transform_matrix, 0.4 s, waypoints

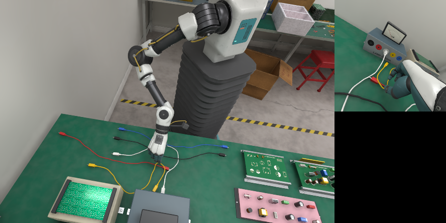R 291 -476 67, 19 -4 -98, 72 -67 17, 8, tips 15 31 125, 15 63 125, 6 44 74, -10 40 66, -22 39 59. Base. Camera 588 -650 870, -53 32 -78, 42 90 8
matrix: 0.665 0.722 0.190 0.291 0.740 -0.672 -0.038 -0.476 0.100 0.166 -0.981 0.067; gripper: 0.008; thumb: 0.015 0.031 0.125; index: 0.015 0.063 0.125; middle: 0.006 0.044 0.074; ring: -0.010 0.040 0.066; little: -0.022 0.039 0.059
base: 0.000 0.000 0.000

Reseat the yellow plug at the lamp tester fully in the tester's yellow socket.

matrix: 0.639 0.745 0.192 0.290 0.762 -0.646 -0.031 -0.475 0.101 0.166 -0.981 0.060; middle: 0.006 0.043 0.074; ring: -0.010 0.040 0.065; little: -0.021 0.039 0.059
